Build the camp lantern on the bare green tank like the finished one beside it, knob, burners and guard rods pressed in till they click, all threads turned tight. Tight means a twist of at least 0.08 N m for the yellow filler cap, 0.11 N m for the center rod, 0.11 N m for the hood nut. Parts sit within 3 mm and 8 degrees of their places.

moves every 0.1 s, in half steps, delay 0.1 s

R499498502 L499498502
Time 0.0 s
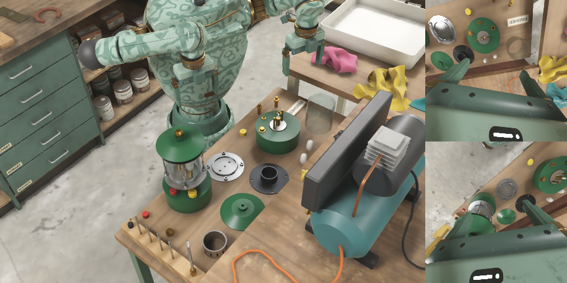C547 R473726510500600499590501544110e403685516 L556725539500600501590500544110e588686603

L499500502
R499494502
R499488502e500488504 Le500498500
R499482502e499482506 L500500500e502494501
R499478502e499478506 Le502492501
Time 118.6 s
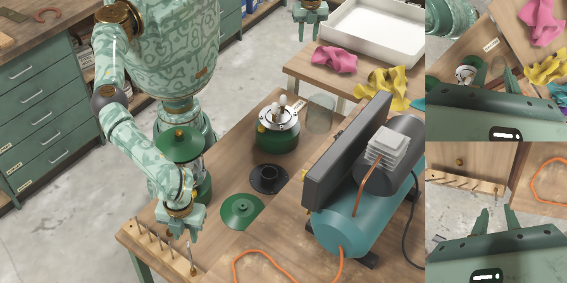C547 R468747400500600500597500476034e425682457 L568728586500600499600500501035e565669659

hold
hold
hold
hold
R500520503
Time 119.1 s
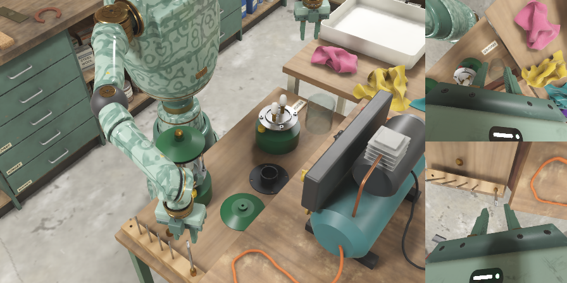C547 R468747400500600500597500476034e425682457 L568728587500600500600500501035e565669659

R500544503
R500560503
R500562500500502500500
R501554502
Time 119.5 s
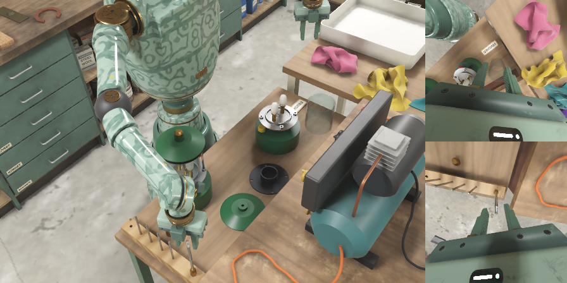C547 R468756400500600500597500476034e426686458 L568728587500600500600500501035e565669659

R498542501
R498524501
hold
hold
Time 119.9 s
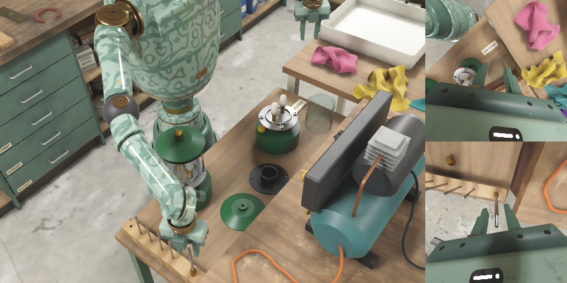C547 R468764400500600500597500475034e430691459 L568728587500600500600500501035e565669659

R500498500500500500466
hold
hold
hold
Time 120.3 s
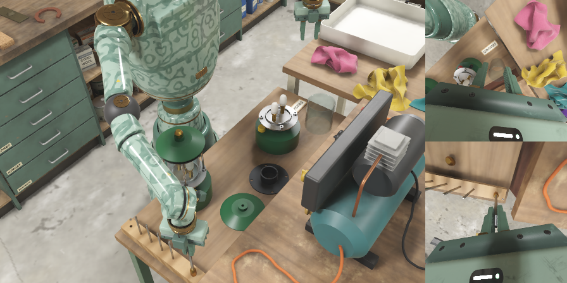C547 R468764400500600500597500475007e430691460 L568728587500600500600500501035e565669659

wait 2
R498474501
R502446506
R515424529500496500500
R529418558500494500500
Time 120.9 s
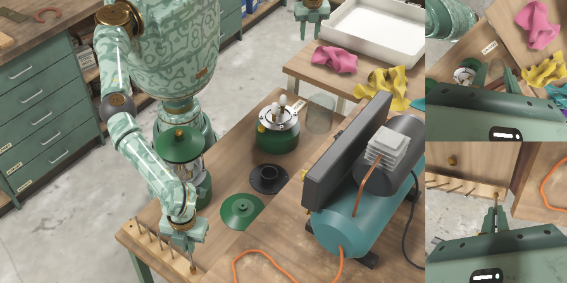C547 R469757401500600500597500475007e424685458 L568728586500600500600500501035e565669659

R544434587500494500500
R554454607503492500500
R560468615503492500500
R560470615503492500500
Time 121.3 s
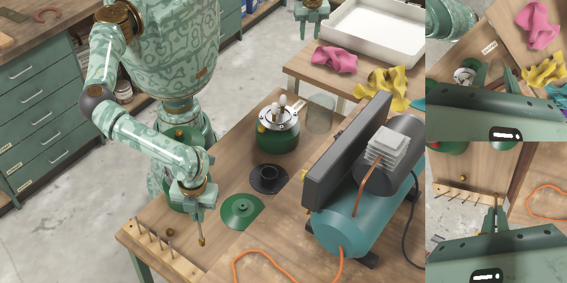C547 R478744420500600499598500481007e417680457 L568728587500600500600500501035e565669659

R561468617502492499500
R559468618502490499500
R561468617501490502500
R561470617501492502500
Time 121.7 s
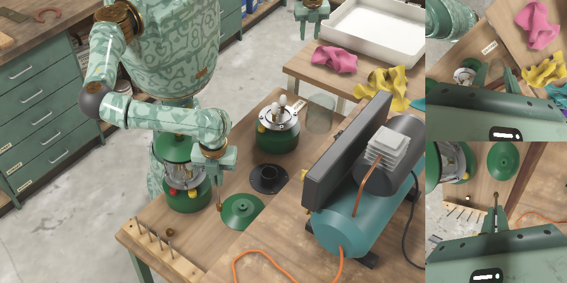C547 R489739441500600499599499486007e419678457 L568728587500600500600500501035e565669659

R562470619502492499500
R561468617502492499500
R560468615501492502500
R560468615500490500500e580496520
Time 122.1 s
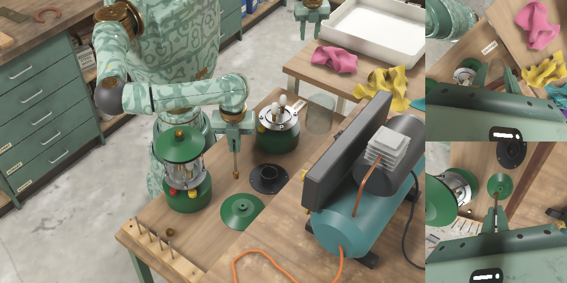C547 R502733465500600500600500492007e430676458 L568728587500600500600500501035e565669659

R561468617502490499500
R560470615502492499500
R560470615500492500500
R560468615500492500500
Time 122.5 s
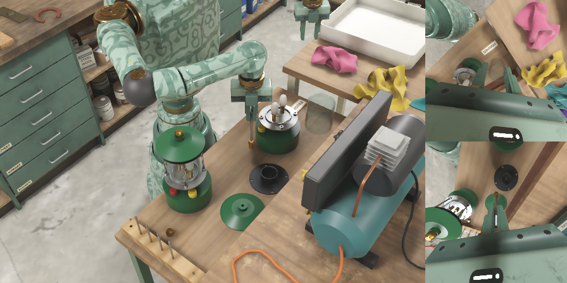C547 R517726492500600500600500499007e453673466 L568728587500600500600500501035e565669659

R559468614502492499500
R559468614502490499500
R557470615502490499500e583490573
R556472611502492499500
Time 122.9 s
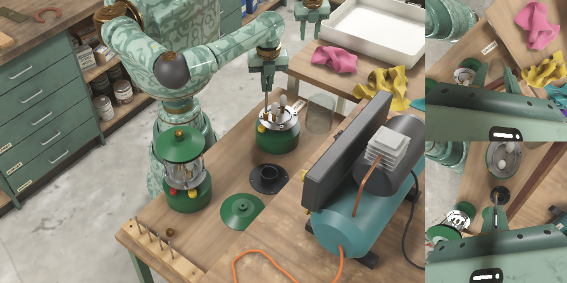C547 R529719516499600500600501505007e471669479 L568728587500600500600500501035e565669659

R548484597502494499500
R540498575499494498500
R523518543
R506528515
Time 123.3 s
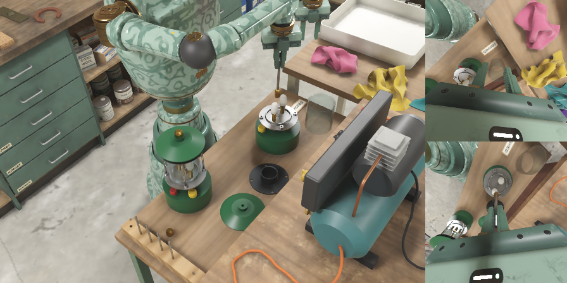C547 R538717534500600500600500509007e481668491 L568729587500600500600500501035e565669659

R500520500
hold
R499500498
hold
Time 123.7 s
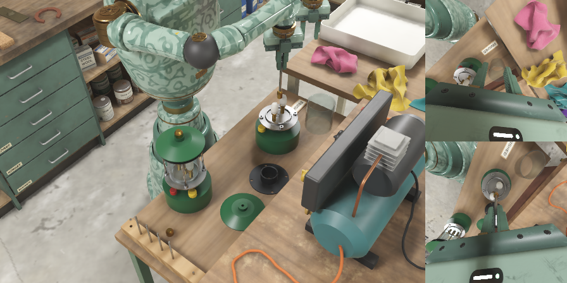C547 R540721536500600500599500510007e482670492 L568728586500600500600500501035e565669659

hold
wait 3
R498500501
R498506501
R498522501
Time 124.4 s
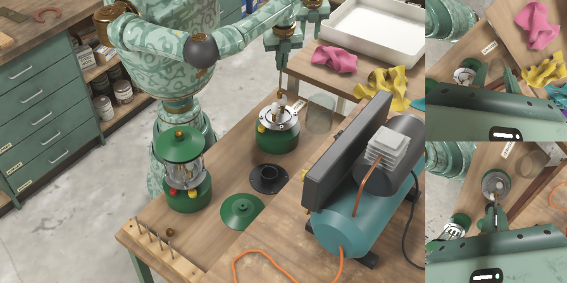C547 R539721536500600500599500510007e482670492 L568729587500600500600500501035e565669659

R498542501
R500556500
R500562500e500548500
R500554500
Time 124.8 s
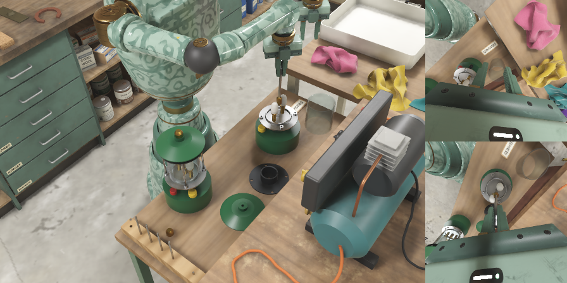C547 R539729536500600500599500510007e482675492 L568729587500600500600500501035e565669659

R498538501
R498518501
hold
hold
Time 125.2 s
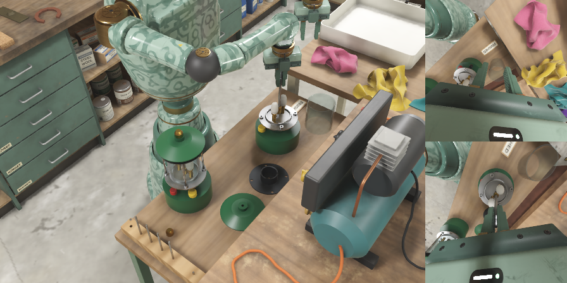C547 R539738536500600500599500510007e482682492 L568728587500600500600500501035e565669659

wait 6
R498500501
R498502501
R498506501
R500510500
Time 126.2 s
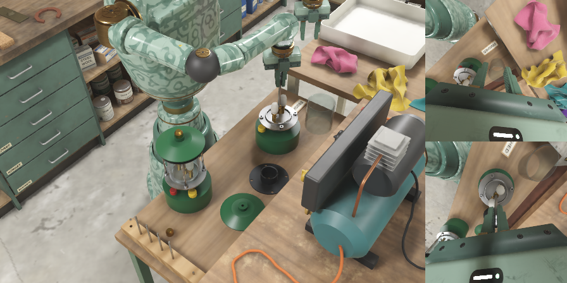C547 R539738536500600500599500510007e482682492 L568729587500600500600500501035e565669659

R500512500
R500510500
R498510501
R498510501
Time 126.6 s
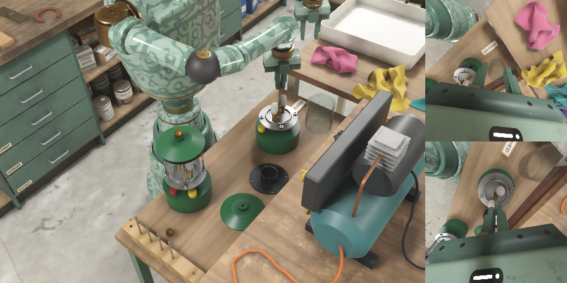C547 R539741536500600500599500510007e482683492 L568729587500600500600500501035e565669659

R498510501
hold
R500502500
hold
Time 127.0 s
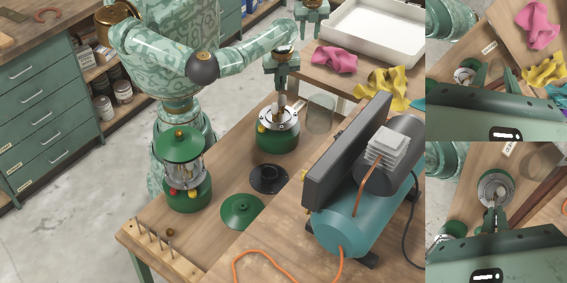C547 R539742536500600500599500510007e482684492 L568728587500600500600500501035e565669659

hold
R500502500500524500500
R500502500500550500500
R502502499501582502500
R502502499500608503500e498530507
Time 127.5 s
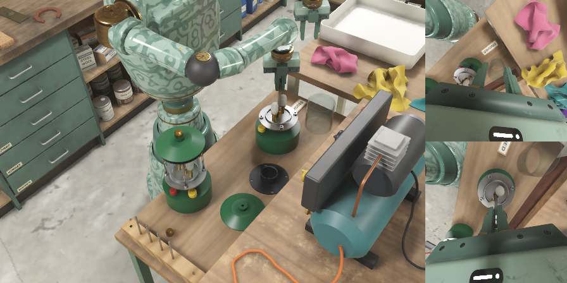C547 R539742536500600500600500493007e482685492 L568728587500600500600500501035e565669659

R502502499500622503500
R502502499501624502500
R502502499501624502500e500514503
R500502497501624502500e500506500
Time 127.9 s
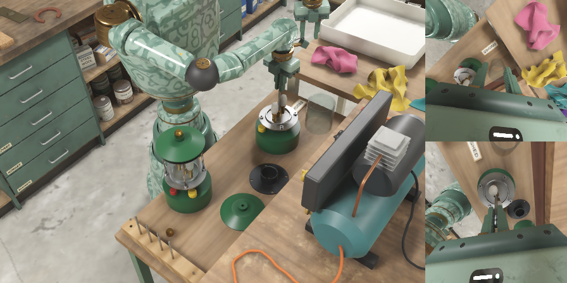C547 R539742536500600500563500422007e481691494 L568728587500600500600500501035e565669659

R500502497500624503500e500500500
R500504497500622503500e500502500
R500504497500622503500e501500502
R501504494501624502500e499502498
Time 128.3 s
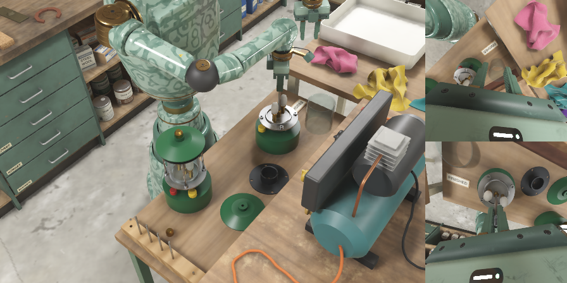C547 R539742536500600500480500402007e481691493 L568728587500600500600500501035e565669659

R501502494501624502500e498502497
R499504496501624502500e499504498
R499504496500624503500e499502498
R499504496500624503500e500500500
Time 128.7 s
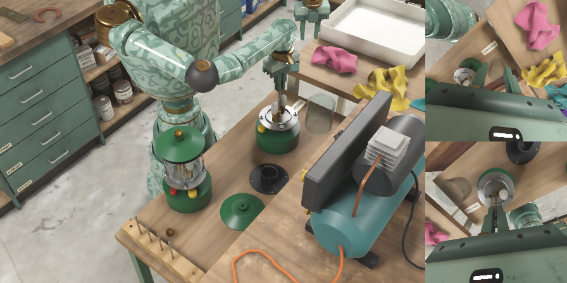C547 R539742536500600500412500453007e481691493 L568729587500600500600500501035e565669659

R499504496500624503500e499500498
R496504495500624503500e497504500
R496502495500624503500e497506500
R496502495500620503500
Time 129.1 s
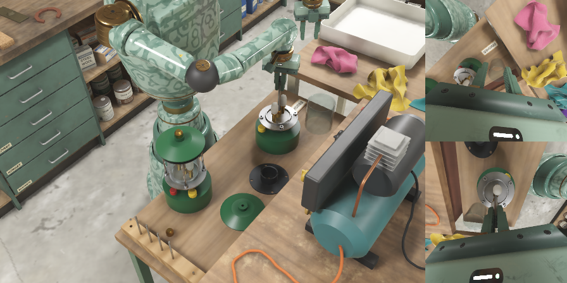C547 R539742536501600500408501539007e481692493 L568728587500600500600500501035e565669659

R498504497500598503500
R496504498500572503500
R495502496501540502500
hold
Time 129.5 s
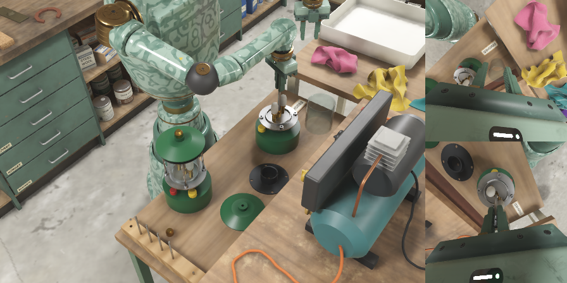C547 R539742536501600500455501589007e480694494 L568729587500600500600500501035e565669659

hold
hold
R499498498500500500500
hold
hold
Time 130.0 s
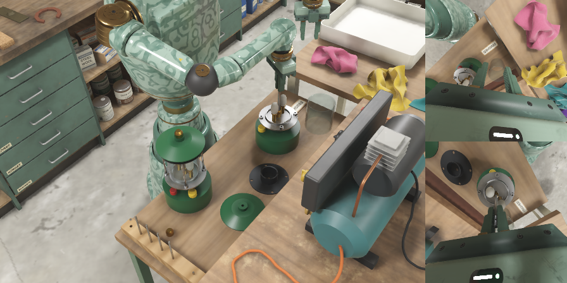C547 R539742536501600500461501592007e480695494 L568729587500600500600500501035e565669659

R497498500
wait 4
R497498500500500500510
hold
hold
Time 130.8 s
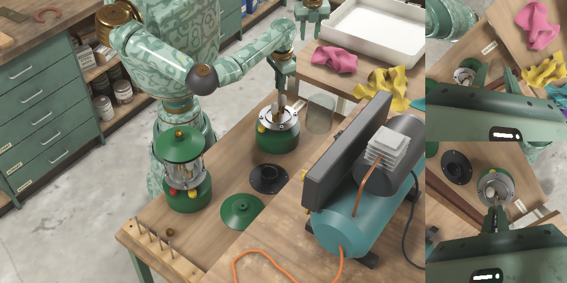C547 R539742536501600499461501592013e480695494 L568729587500600500600500501035e565669659

R500500500
hold
R500500500501486502500
R499498498501464502500
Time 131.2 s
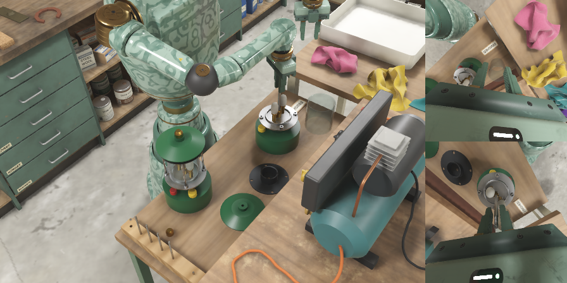C547 R539742536501600500460501592017e480695494 L568729587500600500600500501035e565669659

R500498497501432502500
R500500497502404499500
R500500500502386499500
R498498501500382497500
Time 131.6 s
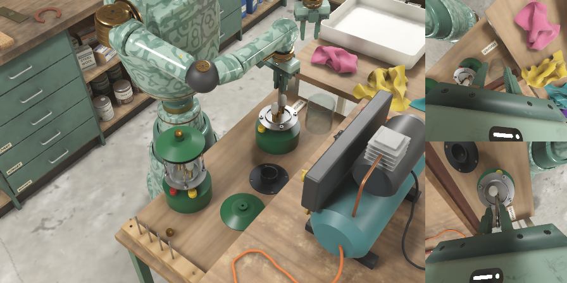C547 R539742536500600500424500565017e481691493 L568728587500600500600500501035e565669659

R498498501500380497500
R498498501500380497500
R500498500500380500500
R500498500500382500500
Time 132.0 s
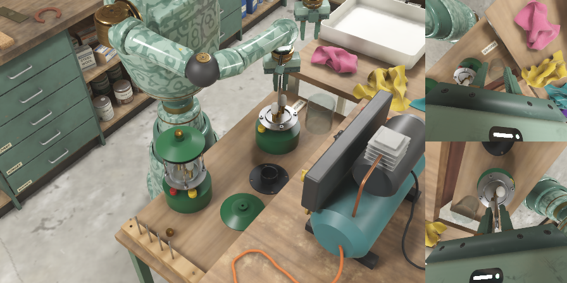C547 R539742536500600500401500484017e481685492 L568728587500600500600500501035e565669659

R500498500502382499500e502482499
R498498501500380497500
R499500498500380497500
R500498500502380499500
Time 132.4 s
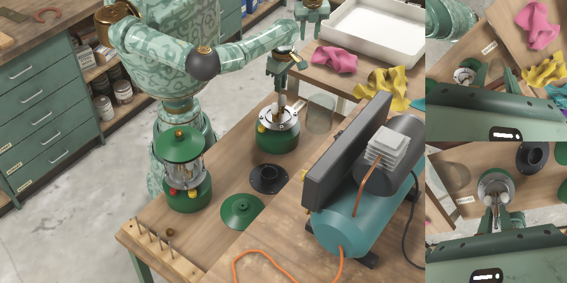C547 R539742536500600500448500414017e482680492 L568729587500600500600500501035e565669659

R498498501502380499500
R498498501500380497500
R500498500500382497500
R500500500500382500500
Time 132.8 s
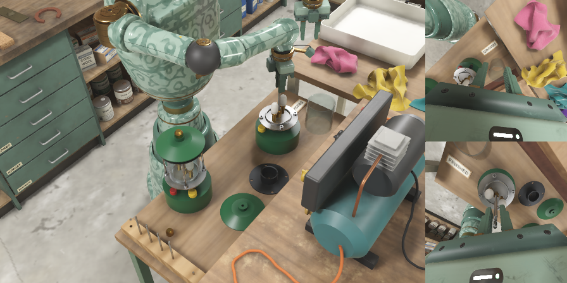C547 R539742536500600500532500405017e482675493 L568728587500600500600500501035e565669659

R500500500500380500500
R498500501502380499500
R498498501500380497500
R498498501500380497500
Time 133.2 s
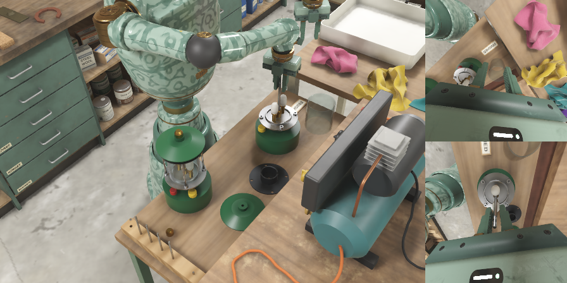C547 R539742536500600500593500463017e483671494 L568729587500600500600500501035e565669659

R500498500500380500500e500492503
R500500500500380500500
R500500500502380499500
R498500501502382499500
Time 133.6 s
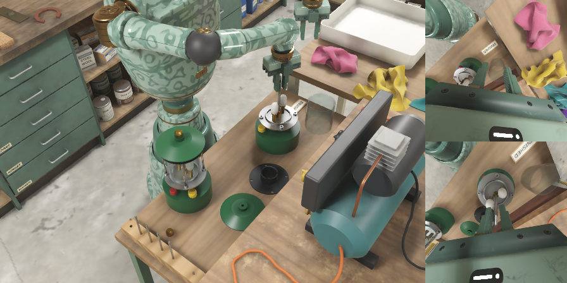C547 R539742536500600500588500548017e483668495 L568728587500600500600500501035e565669659

R500498500500396500500
R498498501499420498500
R498498501499452498500
R497500500500480500483
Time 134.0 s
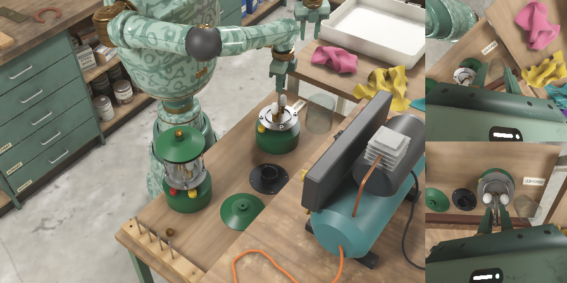C547 R539742536500600500533500595017e483666495 L568729587500600500600500501035e565669659

hold
hold
hold
hold
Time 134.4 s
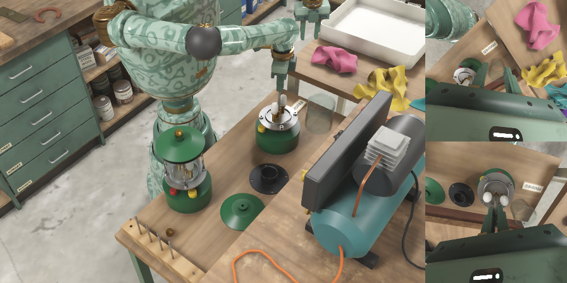C547 R539742536500600500524500597007e483666495 L568729587500600500600500501035e565669659

R500500500500514500500
R500500500500538500500
R500500500500566500500
R500500500501592502500
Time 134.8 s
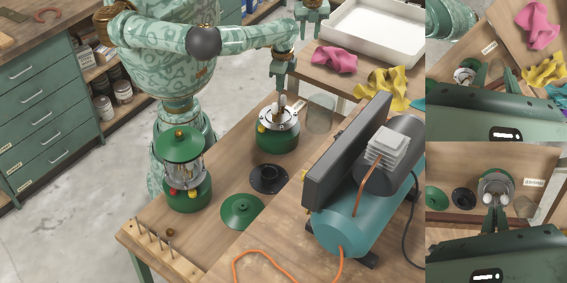C547 R539742536500600500541500591007e484666495 L568728587500600500600500501035e565669659

R500502500501608502500
R500502500501612502500e497518492
R500502500501612502500
R500502500501612502500
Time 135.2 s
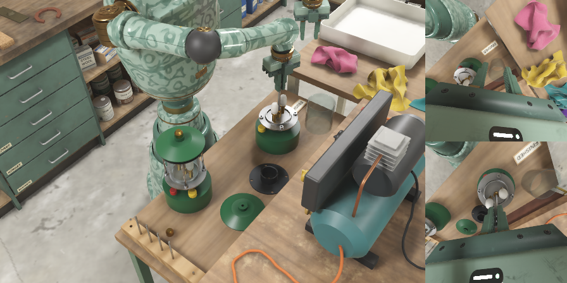C547 R539742536500600500593500537007e483668495 L568728587500600500600500501035e565669659

R500502500501612502500
R500502500501612502500
R500502500501612502500
R502502499501614502500e499524496
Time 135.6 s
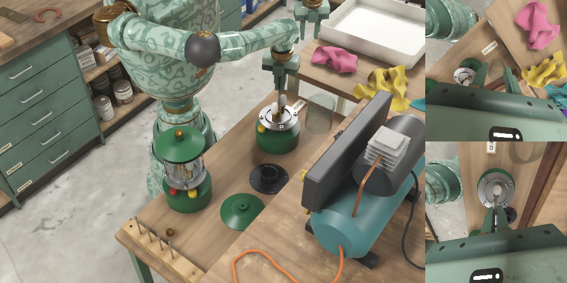C547 R539742536500600500591500458007e483671494 L568728587500600500600500501035e565669659

R502502499501614502500
R502502499501612502500
R502502499501612502500
R502502499501612502500
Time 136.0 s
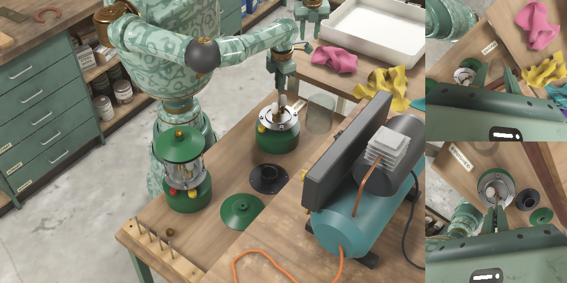C547 R539742536500600500521500402007e482675493 L568728587500600500600500501035e565669659

R502502499501612502500
R502502499501614502500e496528498
R502502499501614502500
R500502497501612502500
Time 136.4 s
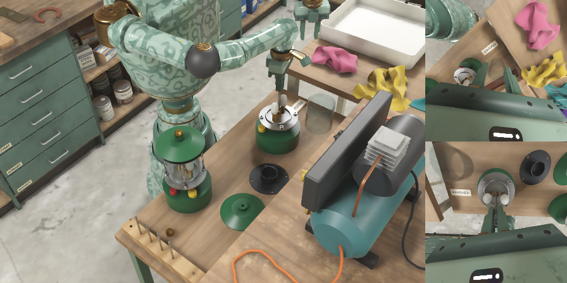C547 R539742536500600499443500418007e482680493 L568728587500600500600500501035e565669659

R500502497501612502500
R500502497501612502500
R500502497501614502500
R500502497501614502500
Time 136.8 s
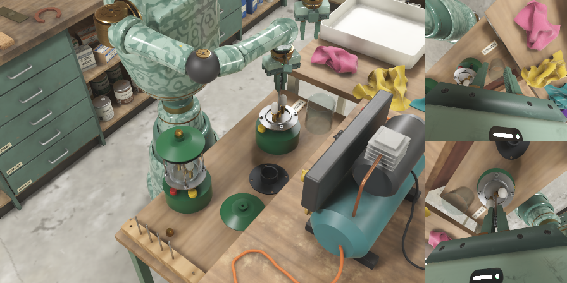C547 R539742536500600499403500475007e482683493 L568729587500600500600500501035e565669659

R500502497501612502500e493536500
R500502497501612502500
R499502496501600502500
R499502496503578500500
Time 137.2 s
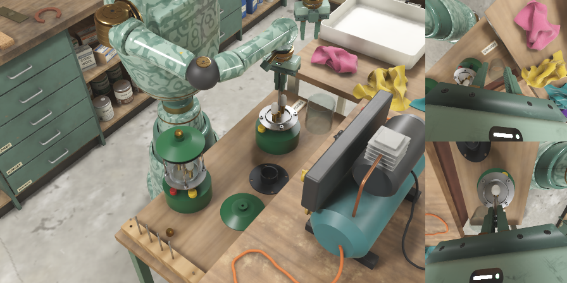C547 R539742536500600499415501553007e481689493 L568728587500600500600500501035e565669659

R499502496503548500500
R500502497501520502500
hold
hold
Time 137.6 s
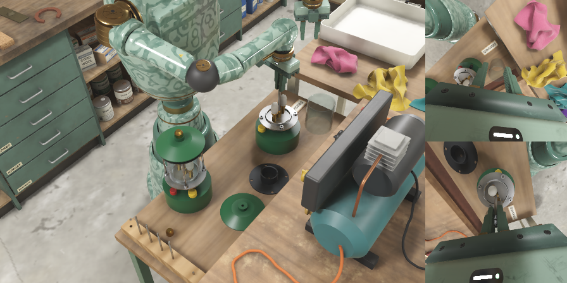C547 R539742536500600500434500575007e481692494 L568728587500600500600500501035e565669659

R500500500500500500500
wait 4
R500500500500500500500
hold
hold
hold
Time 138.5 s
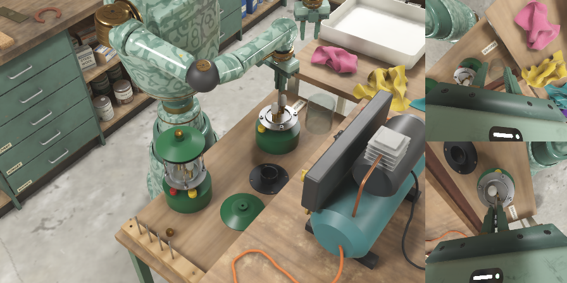C547 R539742536500600499435501576007e481692494 L568728587500600500600500501035e565669659

R500500500500500500510
hold
hold
hold
R498498501500492500500
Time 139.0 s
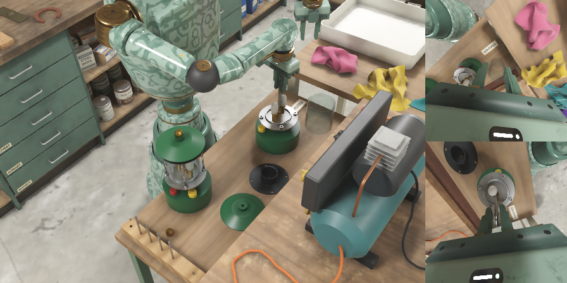C547 R540742536500600499435501576017e481692494 L568729587500600500600500501035e565669659

R497498500503470500500
R498498497503444500500
R498500497502416499500
R499498498502398499500
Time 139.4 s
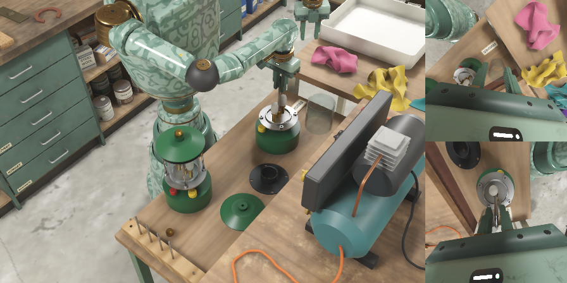C547 R539742536500600500420500561017e481690493 L568728587500600500600500501035e565669659

R500498500500390500500
R500498500499388498500
R498500501500386497500
R498500501502386499500
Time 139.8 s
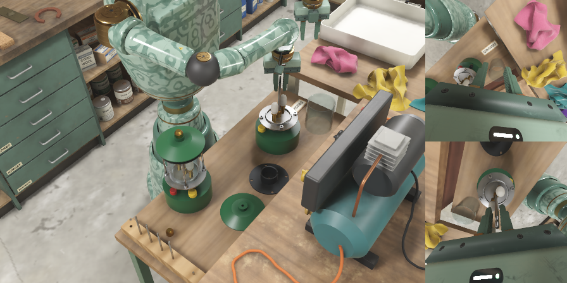C547 R539742536500600500401500488017e482684493 L568729587500600500600500501035e565669659

R500498500502386499500
R500498500502388499500
R498498501500388497500
R498498501500386497500e500484500
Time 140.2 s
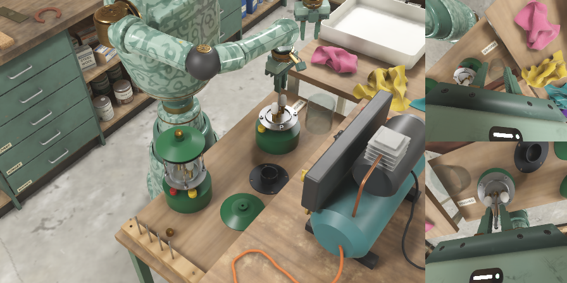C547 R539742536500600500442500419017e482679493 L568729587500600500600500501035e565669659

R500498500502386499500
R499500498500388500500
R500500500499388498500
R498498501500386497500
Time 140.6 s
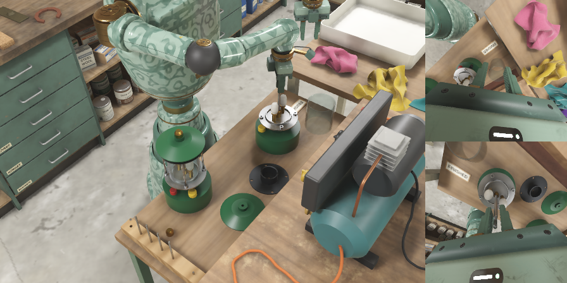C547 R539742536500600500530500405017e483674493 L568729587500600500600500501035e565669659

R498498501502386499500
R500498500502386499500
R500500500500386500500
R500498500499388498500
